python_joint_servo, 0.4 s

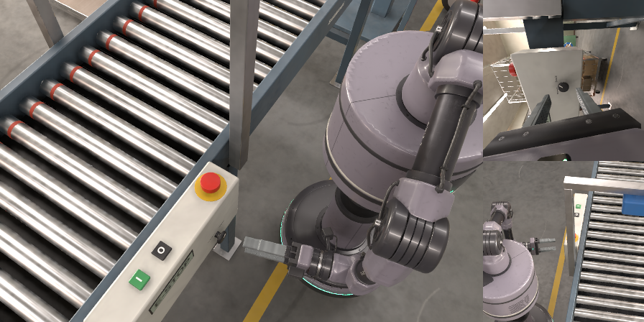R joints 35 107 85 -132 107 58, 145 -396 734, -47 -88 -5, -12 12 -99, 60. Torso joints 199. Camera 472 -516 1726, -48 13 -86, 22 98 3
arm.servo_j([0.609, 1.867, 1.477, -2.296, 1.869, 1.016])
arm.gripper.move(0.060)
torso.move(0.199)

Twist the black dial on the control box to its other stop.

arm.servo_j([0.456, 1.862, 1.485, -2.118, 1.825, 1.040])
